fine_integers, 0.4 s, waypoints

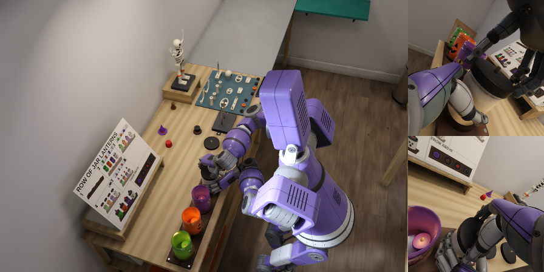R 426 -87 134, 2 -3 -100, 90 -43 3, 86, tips 14 -7 124, 23 92 125, 4 94 126, -12 90 121. L 432 -89 62, 93 -1 -37, -1 -100 0, 73, tips 14 -1 124, 22 -88 126, 5 -90 126, -13 -92 122. Base. Camera 39 787 1552, 26 -58 -77, -94 -35 -6
42585,-8683,13445,26260,16613,57,8559,1365,-713,12431,2292,9242,12541,416,9449,12553,-1193,9036,12131,43153,-8874,6179,25961,-140,17503,7343,1365,-61,12373,2215,-8810,12569,462,-8999,12557,-1257,-9212,12207,0,0,0

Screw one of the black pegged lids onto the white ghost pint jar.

42594,-8828,13260,26460,16314,11,9600,1434,-1042,12344,2199,10222,12491,414,10406,12555,-1197,10205,12134,43039,-8794,6218,26050,116,17538,8612,1418,643,12373,2146,-9744,12572,461,-9857,12560,-1260,-10075,12210,6,5,2
